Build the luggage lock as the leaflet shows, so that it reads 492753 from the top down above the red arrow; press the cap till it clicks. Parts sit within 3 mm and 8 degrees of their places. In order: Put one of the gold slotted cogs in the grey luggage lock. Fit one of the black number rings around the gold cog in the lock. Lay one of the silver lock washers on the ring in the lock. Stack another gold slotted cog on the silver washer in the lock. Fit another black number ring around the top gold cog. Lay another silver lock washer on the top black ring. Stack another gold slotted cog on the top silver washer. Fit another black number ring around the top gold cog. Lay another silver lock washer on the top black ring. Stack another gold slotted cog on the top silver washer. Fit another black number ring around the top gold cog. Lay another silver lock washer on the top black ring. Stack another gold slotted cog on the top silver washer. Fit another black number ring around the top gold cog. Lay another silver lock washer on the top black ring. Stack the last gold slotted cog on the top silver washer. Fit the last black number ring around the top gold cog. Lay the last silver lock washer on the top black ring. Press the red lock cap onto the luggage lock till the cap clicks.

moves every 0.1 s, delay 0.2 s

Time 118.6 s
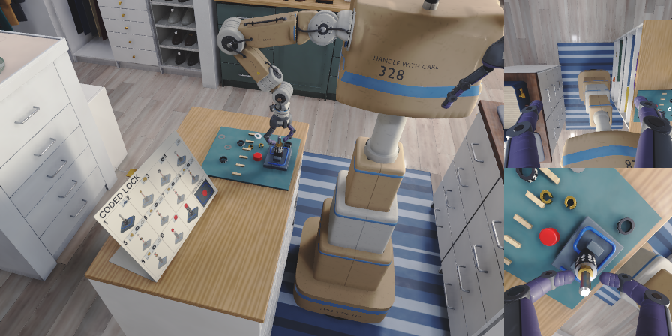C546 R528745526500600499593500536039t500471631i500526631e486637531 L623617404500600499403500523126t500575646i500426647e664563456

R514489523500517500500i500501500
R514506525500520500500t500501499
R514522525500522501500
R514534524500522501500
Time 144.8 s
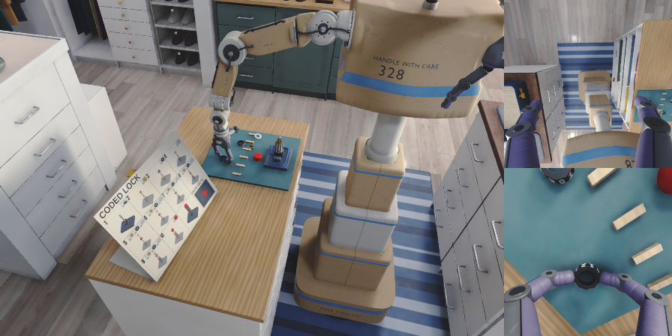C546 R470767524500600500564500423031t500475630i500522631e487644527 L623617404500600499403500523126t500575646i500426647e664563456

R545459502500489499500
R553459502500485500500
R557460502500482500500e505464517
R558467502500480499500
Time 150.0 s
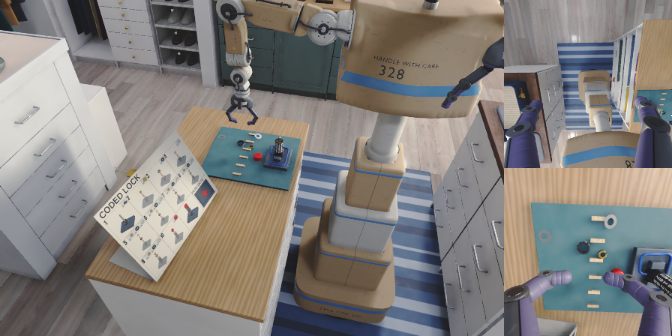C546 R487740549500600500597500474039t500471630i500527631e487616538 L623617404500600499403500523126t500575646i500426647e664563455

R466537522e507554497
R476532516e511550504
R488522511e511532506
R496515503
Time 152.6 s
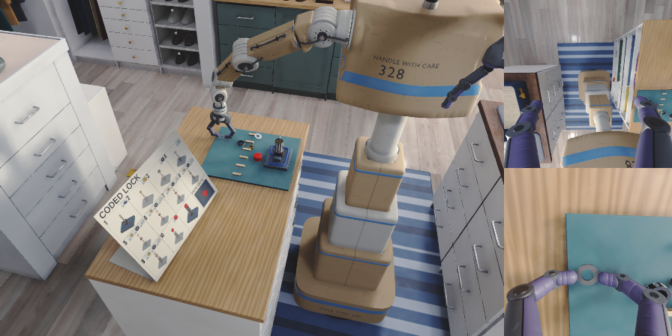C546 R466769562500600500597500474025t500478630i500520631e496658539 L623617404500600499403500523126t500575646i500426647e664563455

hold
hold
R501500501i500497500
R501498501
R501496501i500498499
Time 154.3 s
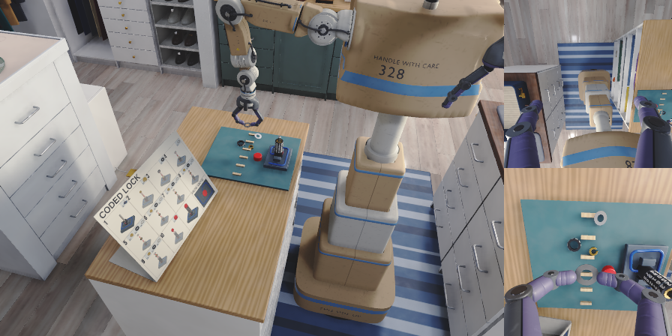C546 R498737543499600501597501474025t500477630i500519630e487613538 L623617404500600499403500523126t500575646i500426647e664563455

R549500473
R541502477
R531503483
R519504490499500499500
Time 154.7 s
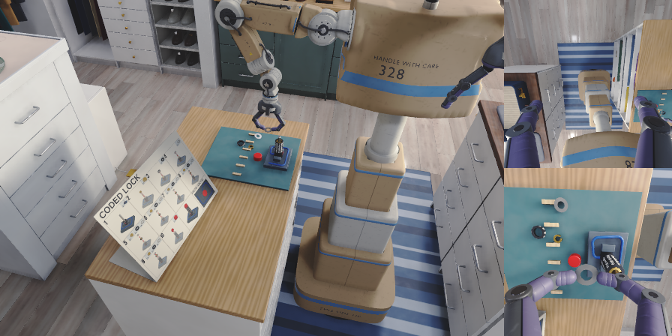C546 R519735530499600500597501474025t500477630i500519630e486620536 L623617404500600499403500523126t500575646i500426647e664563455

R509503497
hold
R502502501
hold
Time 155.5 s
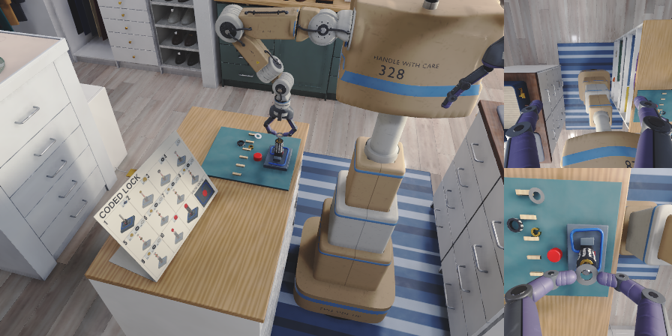C546 R528736525500600500597500474025t500477630i500519630e485627534 L623617404500600499403500523126t500575646i500426647e664563455

R501509501
R501511501
R501513501
R502510501
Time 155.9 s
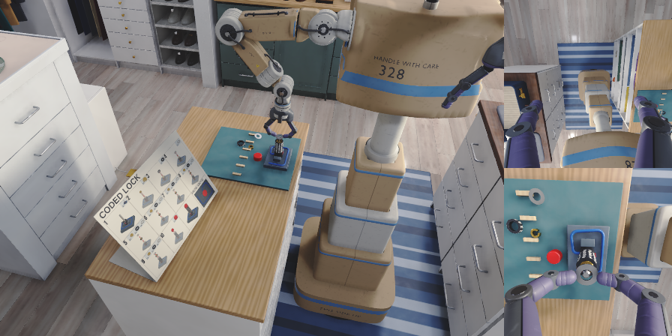C546 R528738525500600502597501474025t500477630i500519630e485630533 L623617404500600499403500523126t500575646i500426647e664563455

R502507502
R501505502
R501504501
hold
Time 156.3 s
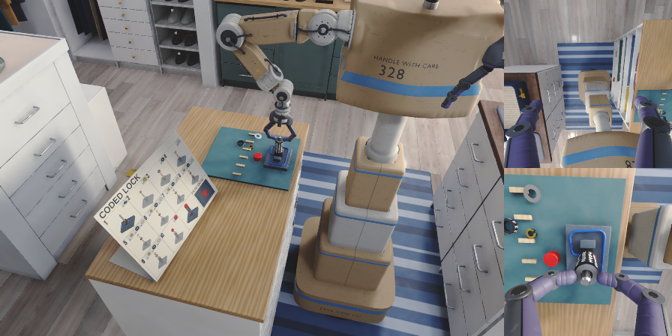C546 R528743525500600502597501474025t500477630i500519630e485634532 L623617404500600499403500523126t500575646i500426647e664563455

hold
hold
Ri500499500
R501500502t500499500i500499500
R501499502t500498500i500502500
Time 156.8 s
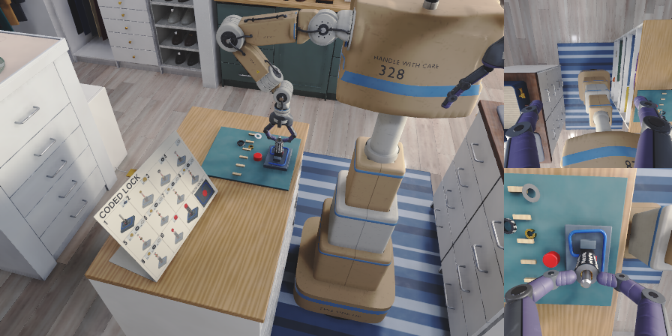C546 R528743525500600502597501474025t500477630i500519630e485635532 L623617404500600499403500523126t500575646i500426647e664563455

R502498501t500495500i500505500
R502496501t500497500i500506500
R501494501t500499500
R501489501500502500500
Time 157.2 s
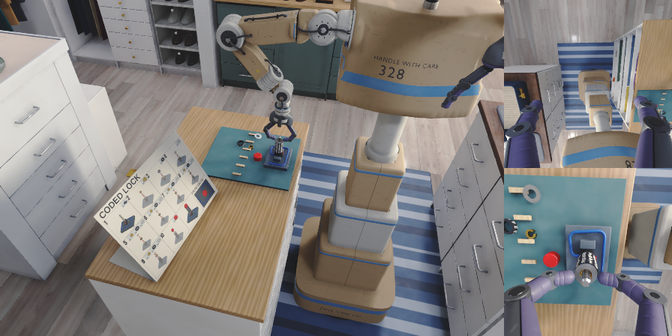C546 R528742525500600502597501474031t500474630i500521631e485634532 L623617404500600499403500523126t500575646i500426647e664563455

R500484501500505500500t500501500
R495487505500509501500
R489494509499512501500
R479498515499515500500
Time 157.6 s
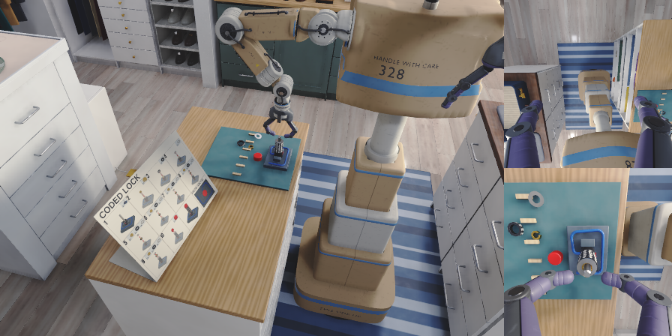C546 R527737525500600503595501469034t500474630i500525631e485629533 L623617404500600499403500523126t500575646i500426647e664563455

R470501521499517500500
R462505526499518500500
R458510529499518500500
R461519525499517501500
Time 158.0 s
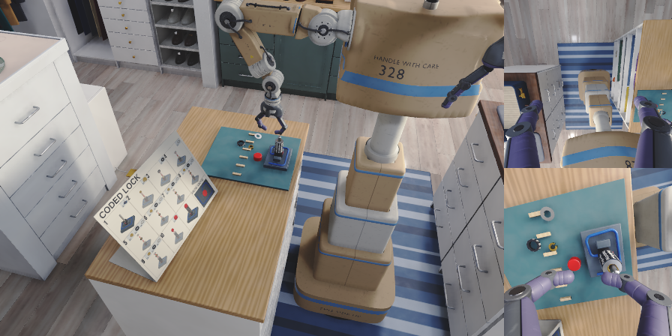C546 R517736532500600502585501448034t500474630i500525631e486620536 L623617404500600499403500523126t500575646i500426647e664563455

R469527521500517501500
R479535515500516500500
R489539509499515500500
R496537503499513501500
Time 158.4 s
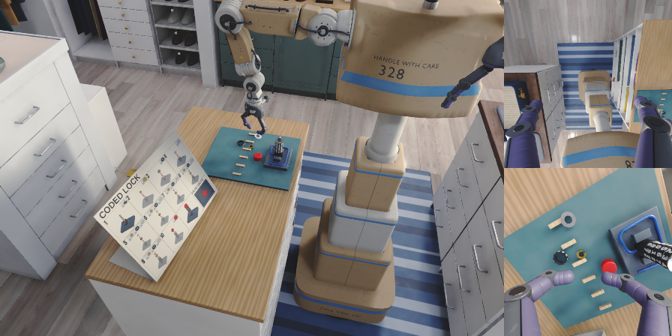C546 R501745542500600501569501428034t500474630i500525631e486621536 L623617404500600499403500523126t500575646i500426647e664563455

R500531502500509501500
R502521501501505501500
R502514501
hold
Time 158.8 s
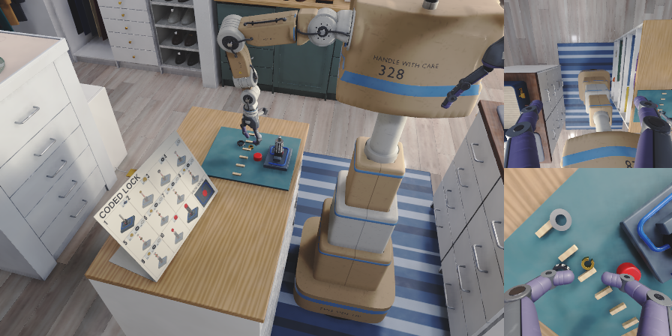C546 R499760543500600500556500417034t500474630i500525631e486636533 L623617404500600499403500523126t500575646i500426647e664563455

R501502501
hold
R501501500
R501502500t500501500
R501508500499501500500t500501499i500498499
R501514501t500503500i500497500
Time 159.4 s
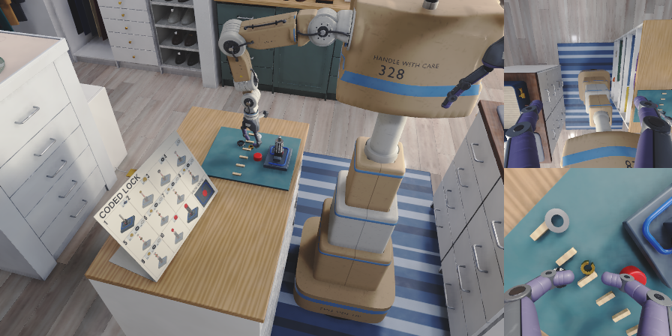C546 R499762543500600500556501417034t500474630i500525631e487639533 L623617404500600499403500523126t500575646i500426647e664563455

R501515501t500501500i500498500
R501513500i500499500
R501510501i500499500
R501506501
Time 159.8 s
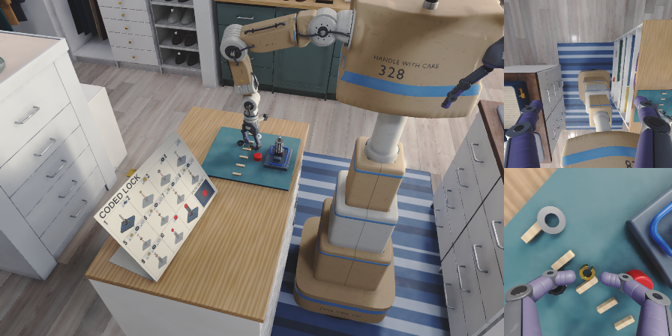C546 R499767543500600500555500416030t500476630i500523630e488644532 L623617404500600499403500523126t500575646i500426647e664563455

Rt500501500i500498500
Ri500500501
Rt500502500
Ri500501500
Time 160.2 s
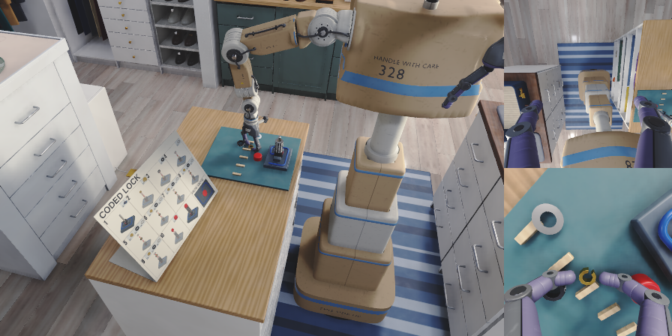C546 R499769543500600500555500416028t500476630i500521630e488646532 L623617404500600499403500523126t500575646i500426647e664563455

Rt500505500i500494499
hold
R502501500t500505500i500495500
Rt500504500i500495500
Rt500503500i500495500
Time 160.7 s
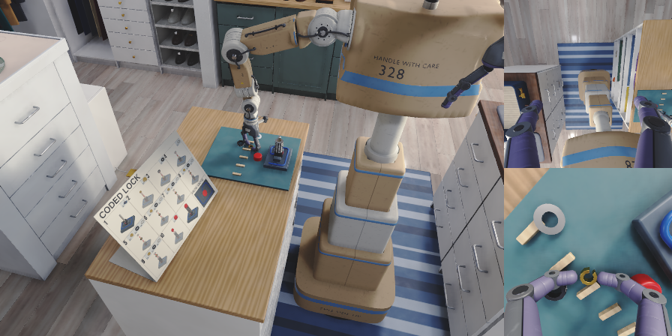C546 R498769543499600500555501416023t500479630i500518630e488646532 L623617404500600499403500523126t500575646i500426647e664563455

Rt500499499i500498499
Rt500501499i500497498
hold
Rt500503499i500496498
Ri500496499
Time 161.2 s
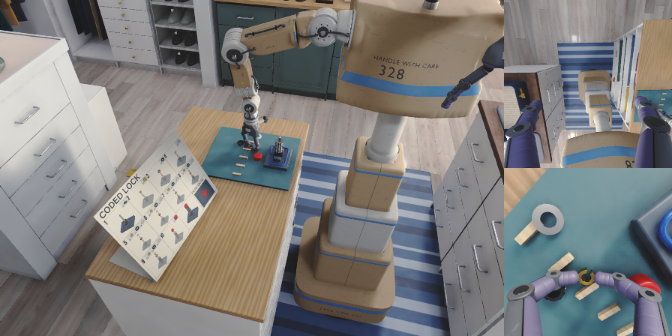C546 R499769543500600500555500416018t500480630i500515630e488646532 L623617404500600499403500523126t500575646i500426647e664563455

Rt500503499
R501501500t500502500i500497500
R501497500i500497499
R502491499
R507482497500502500500i500498499
R512473494500505500500i500498499
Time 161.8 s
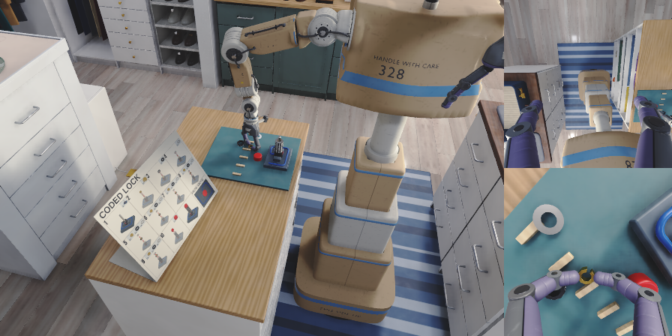C546 R499768543500600500555500416017t500481630i500514631e488645532 L623617404500600499403500523126t500575646i500426647e664563455

R521465488500512500500
R529460483500520500500
R534459479500524500500
R536461478499524500500
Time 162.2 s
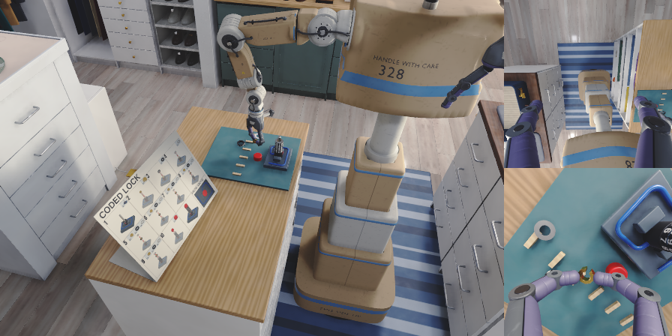C546 R505755539500600500543500410016t500481630i500514630e486635533 L623617404500600499403500523126t500575646i500426647e664563455

R535467479499519500500
R534473479500513500500
R528484484500506499500
R521494489
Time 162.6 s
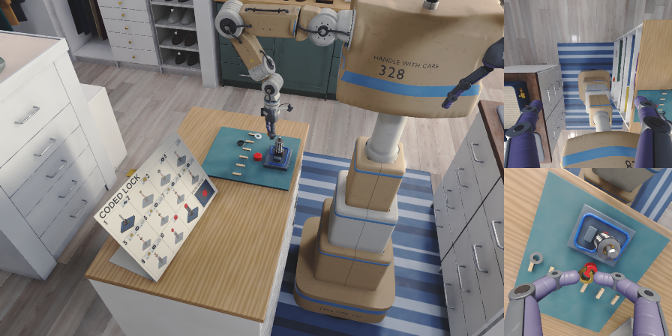C546 R520738529499600500514500401016t500481630i500514630e485624535 L623617404500600499403500523126t500575646i500426647e664563455

R513500494
R506502498
R503503500
hold
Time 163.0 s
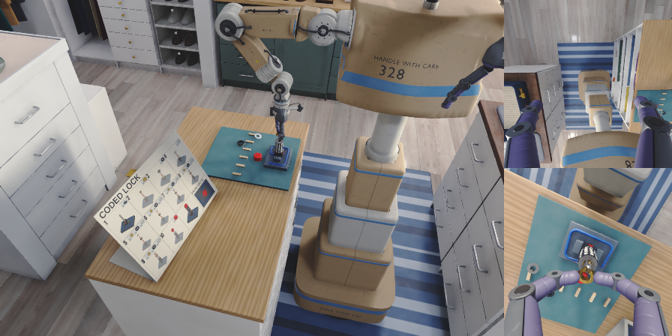C546 R527736524500600500511500401016t500481630i500514630e485626534 L623617404500600499403500523126t500575646i500426647e664563455

hold
hold
R500501502499506498500t500503499i500497499
R499502502498511496500
R500503501498513494500
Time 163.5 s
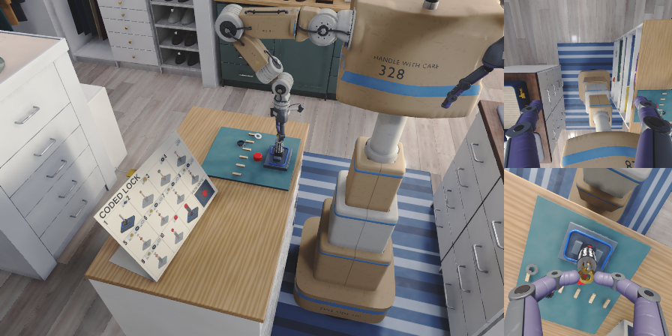C546 R527736524500600500511500401016t500481630i500514630e485627534 L623617404500600499403500523126t500575646i500426647e664563455

R500503501498513494500
R501505501499508496500
R501508501500503499500
R501510501
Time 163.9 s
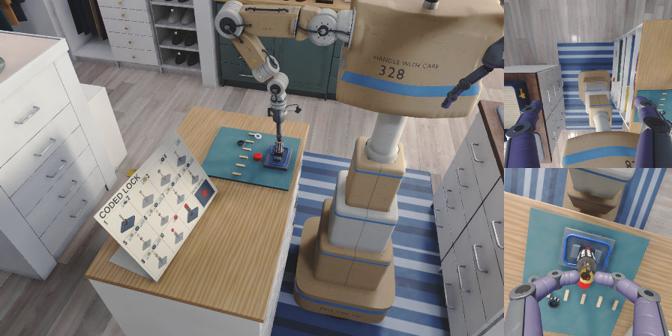C546 R527737524507600497493497400016t500482630i500514631e485624534 L623617404500600499403500523126t500575646i500426647e664563455

R501510501
R501510501
R500510501
R500508501
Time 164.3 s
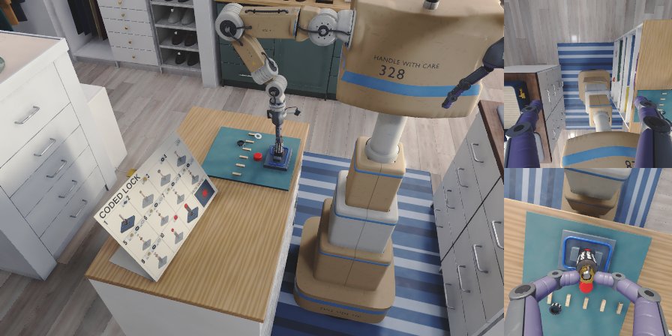C546 R527740524509600497490497401016t500482630i500515631e485627534 L623617404500600499403500523126t500575646i500426647e664563455

R500508500
R501506501i500494498
hold
Rt500503499i500494498
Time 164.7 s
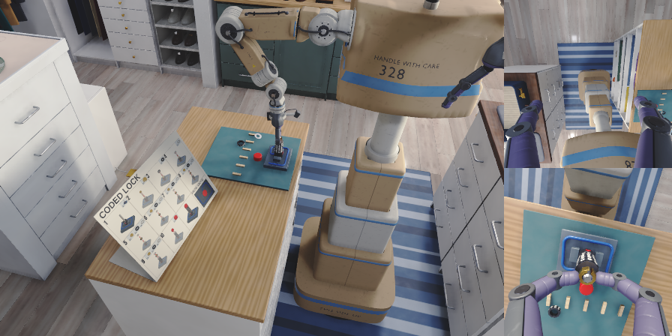C546 R527742524508600497490497401017t500482630i500516631e485629533 L623617404500600499403500523126t500575646i500426647e664563455

hold
R501501501
hold
hold
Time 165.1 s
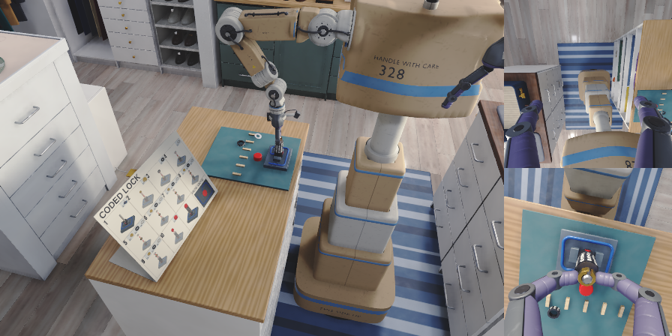C546 R527743524508600497490497401017t500481630i500515630e485629533 L623617404500600499403500523126t500575646i500426647e664563455

hold
R501501501
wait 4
Rt500502499i500497499
R502502501t500499500i500500501
Rt500497500i500502500
Rt500496500i500504500
Rt500496500i500504499
Rt500499500i500505500
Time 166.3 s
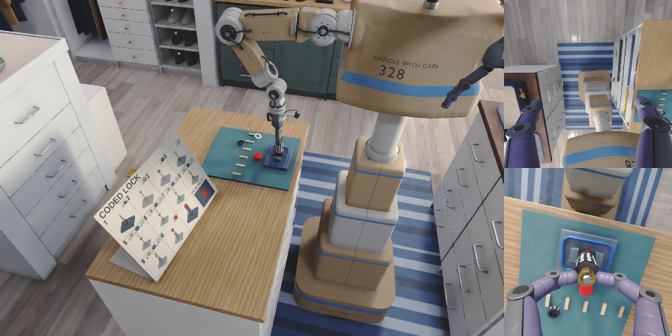C546 R527743524508600497490497401021t500479630i500517631e485629533 L623617404500600499403500523126t500575646i500426647e664563455

hold
hold
hold
R502500501
R502499501
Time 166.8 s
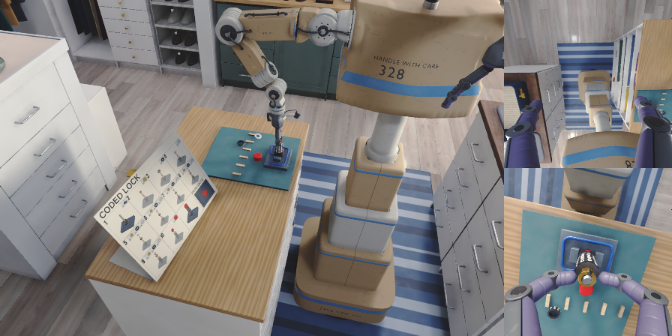C546 R527743524508600497490497401028t500477630i500522631e485630533 L623617404500600499403500523126t500575646i500426647e664563455

R502499501
R503499501
hold
R502500501
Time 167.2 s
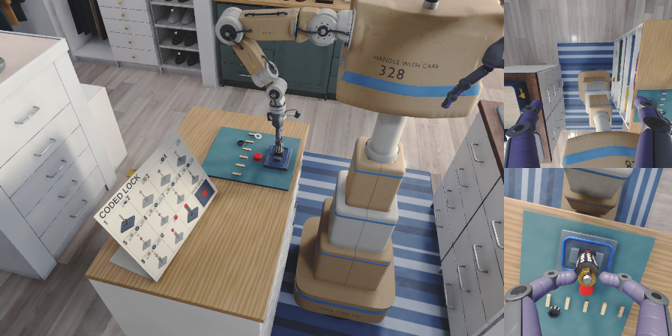C546 R527742524508600497490497401028t500477630i500522631e485629533 L623617404500600499403500523126t500575646i500426647e664563455

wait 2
Rt500503500i500499500
Rt500507500i500495500
Rt500506500
Ri500495500
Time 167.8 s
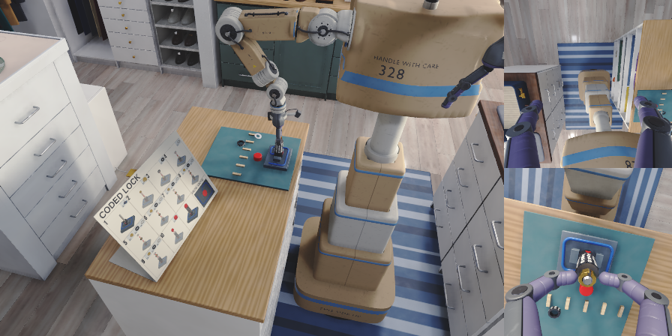C546 R528742524508600497490497401026t500479630i500521631e485629533 L623617404500600499403500523126t500575646i500426647e664563455

Rt500497500i500495500
Rt500499499i500498499
R501501500
Rt500503499i500498499
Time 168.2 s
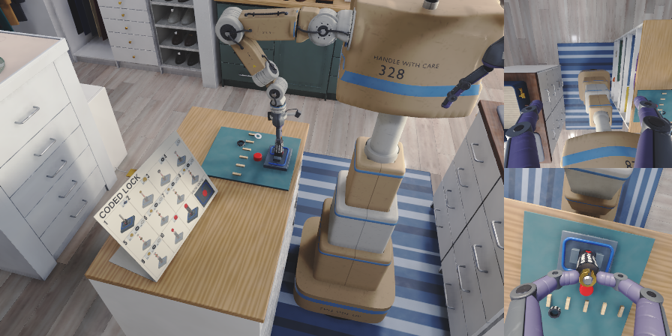C546 R528742524508600496490497401019t500481630i500517631e485629533 L623617404500600499403500523126t500575646i500426647e664563455

hold
hold
hold
hold
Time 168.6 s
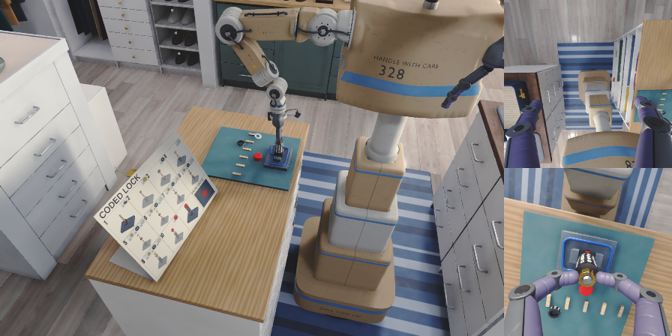C546 R527742524508600497490497401019t500481630i500517631e485629533 L623617404500600499403500523126t500575646i500426647e664563455

R501496501
R502490501
R502488501
R502489501
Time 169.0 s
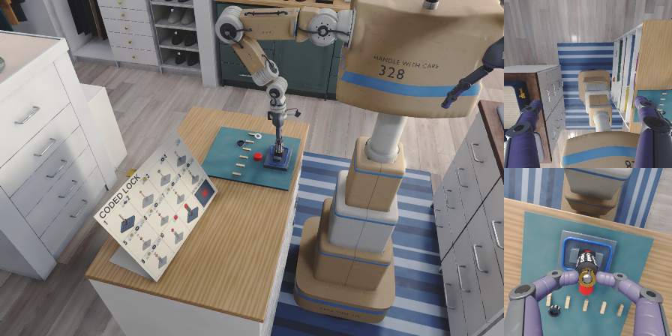C546 R527740524508600497490497401019t500482630i500517631e485628534 L623617404500600499403500523126t500575646i500426647e664563455

hold
R501499501
hold
hold
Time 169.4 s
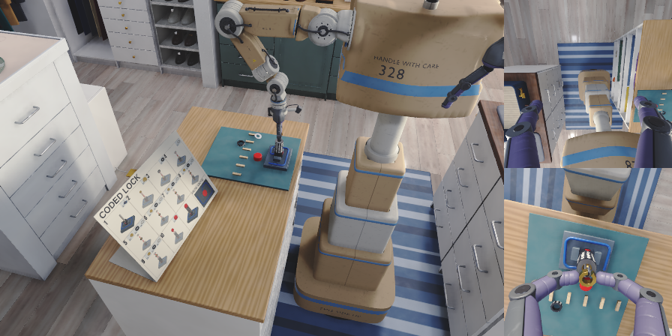C546 R528737524508600497490497401018t500482630i500517631e485624534 L623617404500600499403500523126t500575646i500426647e664563455

R501502501499496502500t500502499i500496498
R501503502499492503500t500503499
R502503502500490504500i500495498
R502504501500490504500i500495498
R502506501
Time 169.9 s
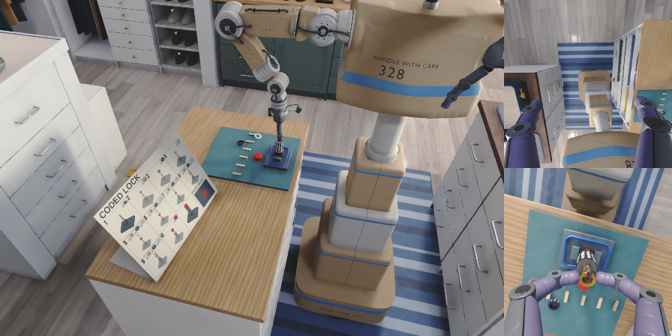C546 R527737524507600496496497400018t500482630i500516631e485625534 L623617404500600499403500523126t500575646i500426647e664563455

R501508501500498501500
R501509501
R501510501
R501509501
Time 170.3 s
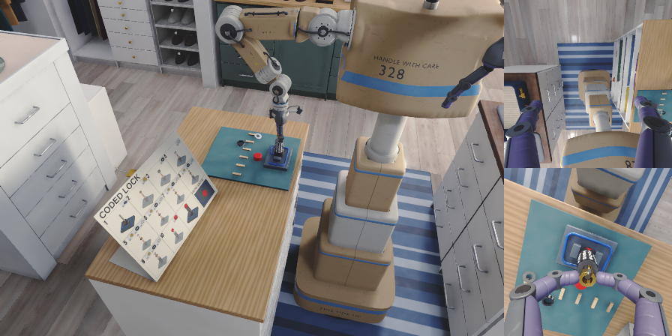C546 R527739525503600497505497400018t500482630i500516631e485629534 L623617404500600499403500523126t500575646i500426647e664563455

R501507501
R501504501
R501503501
hold
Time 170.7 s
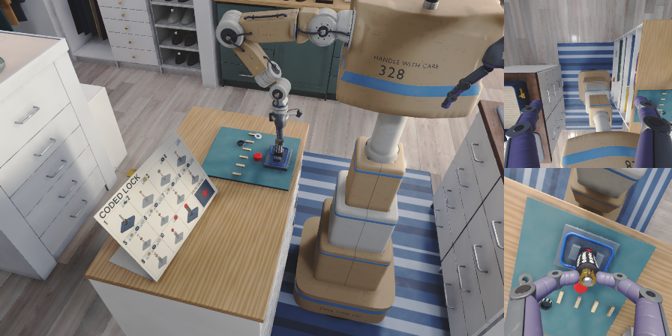C546 R527743525503600497505497400018t500482630i500516631e485632533 L623617404500600499403500523126t500575646i500426647e664563455

hold
hold
hold
R502502501
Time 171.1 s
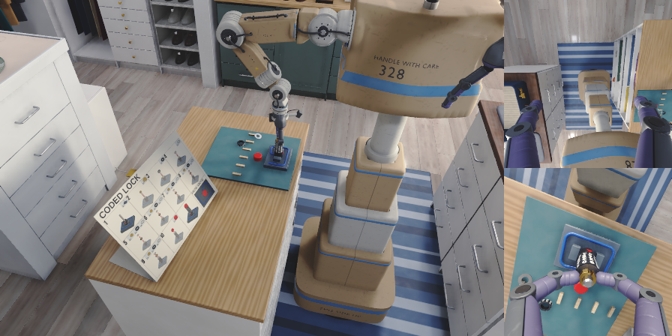C546 R527743525503600497505497400017t500482630i500516631e485632533 L623617404500600499403500523126t500575646i500426647e664563455

Rt500502499i500496498
R501501501t500501500i500499500
Rt500499500i500501500
R502499501t500497500i500503500
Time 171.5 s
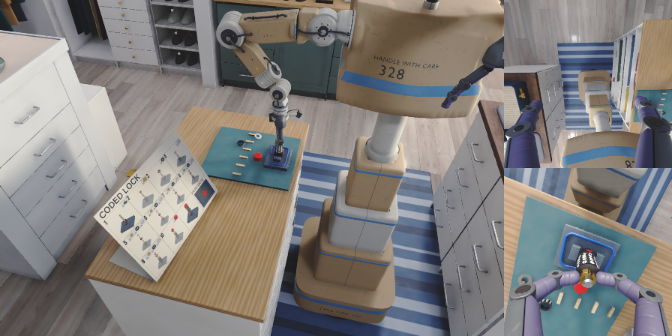C546 R527743525503600497505497400017t500482629i500516630e485632533 L623617404500600499403500523126t500575646i500426647e664563455

R501498501t500494501i500505500
R500497502t500484502i500516500
R497495503499499500500t500488501i500513500
R491489508500495500500
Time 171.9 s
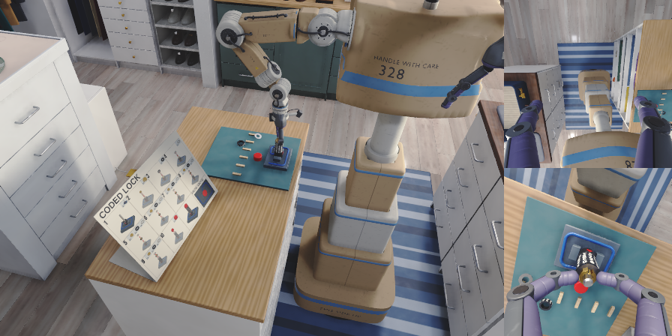C546 R527743525503600497506497400024t500479630i500519631e485632533 L623617404500600499403500523126t500575646i500426647e664563455

R484484512500490501500t500499499
R476487517500483501500
R469494522500475501500
R466503524500469502500
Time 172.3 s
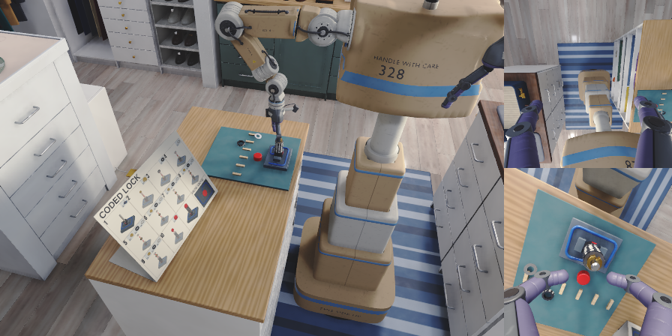C546 R523738527503600497513497401048t500467631i500532631e485624535 L623617404500600499403500523126t500575646i500426647e664563455

R465511524500465502500
R464520524500463502500
R465528524500464502500
R466535523501465502500
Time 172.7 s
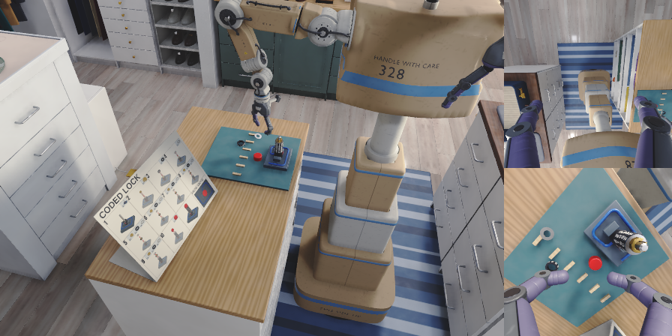C546 R508738537502600498554497416048t500467630i500532631e486617535 L623617404500600499403500523126t500575646i500426647e664563455

R470538521501468502500
R476536517501474502500
R483529512501482502500
R491520507501490501500
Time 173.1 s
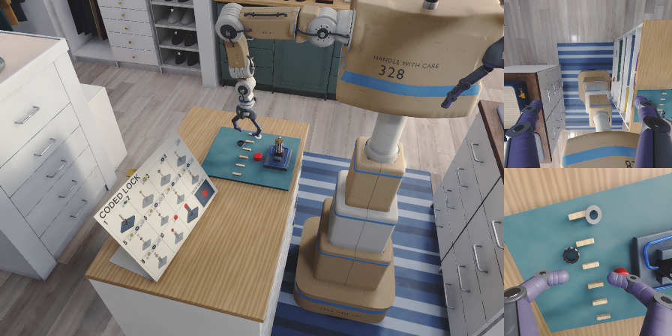C546 R493752546501600499589498455048t500467630i500532631e485629535 L623617404500600499403500523126t500575646i500426647e664563455

R497513503500495501500
R499507501
hold
hold
